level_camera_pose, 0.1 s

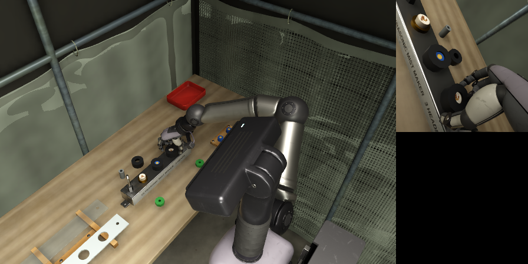R -103 915 826, 2 100 1, -97 2 24, 35, tips 12 7 104, 13 72 106, 6 37 62, -8 34 55. Base. Camera 977, -1 71 71, 100 1 0
R474729456502600501403502524035t500500500i500500500m500500500r500500500 B500500500

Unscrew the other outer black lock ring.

R475728457500600500428500569035
